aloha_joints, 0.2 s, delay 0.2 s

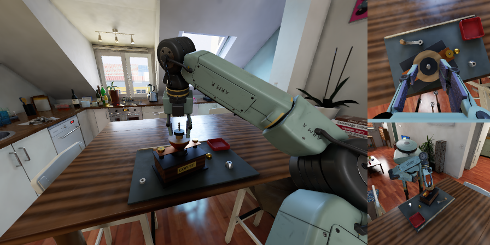R joints 44 124 -51 96 -67 106 54, 644 129 180, 37 9 -93, 23 -97 0, 49. Torso joints 600. Base. Head 13 19. Camera 247 21 352, 92 21 -32, 22 -97 0
[0.773, 2.159, -0.882, 1.668, -1.169, 1.857, 0.945, 0.40, 0.600, 0.000, 0.000, 0.000, 0.226, 0.331]

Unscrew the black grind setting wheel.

[0.746, 2.053, -0.823, 1.639, -1.162, 1.876, 0.571, 0.31, 0.600, 0.000, 0.000, 0.000, 0.225, 0.331]
